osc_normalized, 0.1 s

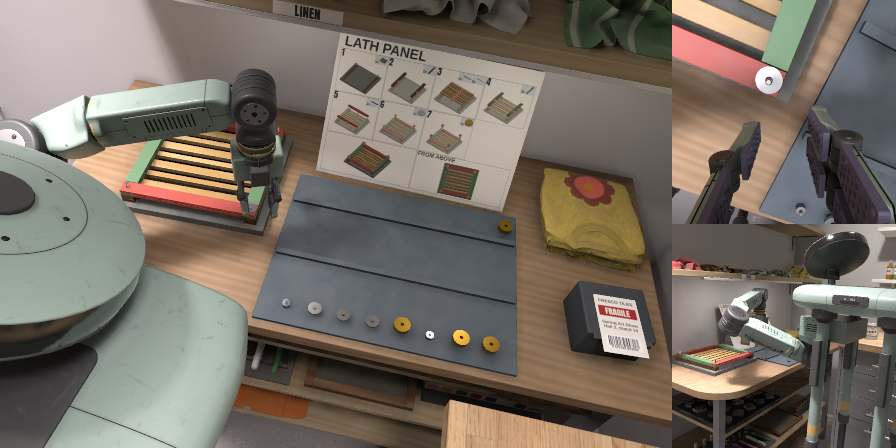R 572 -39 906, 0 0 -100, 48 -87 0, 38. Base. Camera -45 -306 1682, 62 12 -77, 28 -96 8

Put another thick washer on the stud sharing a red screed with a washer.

[-0.089, -0.104, 0.001, 0.000, 0.000, 0.000, 0.36, 0.000, 0.000, 0.000]
